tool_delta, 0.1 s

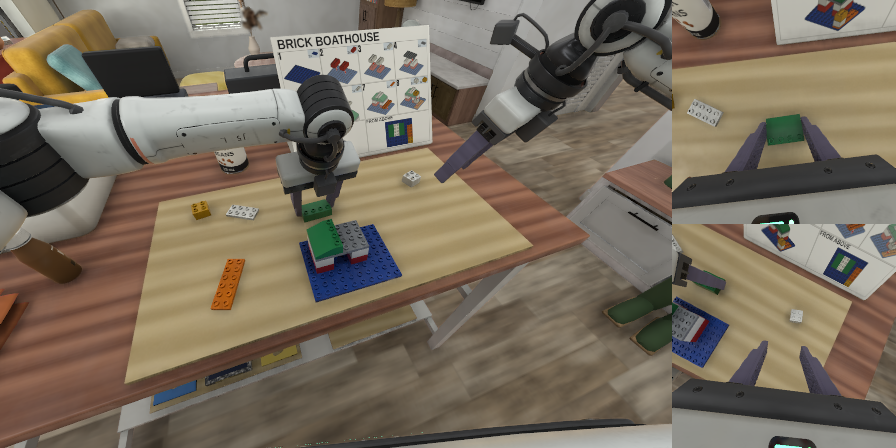R 228 284 398, -23 93 30, 79 0 62, 60. L -48 377 390, -13 94 33, 93 0 36, 63. Base. Camera 404, 0 75 66, 100 0 0

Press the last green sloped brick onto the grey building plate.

L504500488500500500490 B500500500
